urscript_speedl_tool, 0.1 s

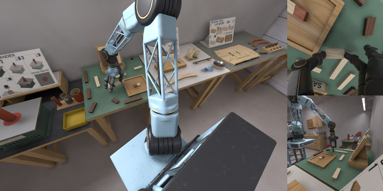R -231 675 666, -2 100 -2, -62 -3 -79, 54, tips 0 -40 176, 30 96 176, 0 38 178, -30 95 176. Base. Camera 749, 0 79 61, 100 0 0

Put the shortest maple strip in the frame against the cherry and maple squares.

speedl(in_tool([0.131, -0.279, 0.000, 0.00, -0.07, 0.96]), a=5)
rq_move(189)
set_thumb([0.000, 0.000, 0.000])
set_index([0.000, 0.000, 0.000])
set_middle([0.000, 0.000, 0.000])
set_ring([0.000, 0.000, 0.000])
set_base([0.000, 0.000, 0.00])
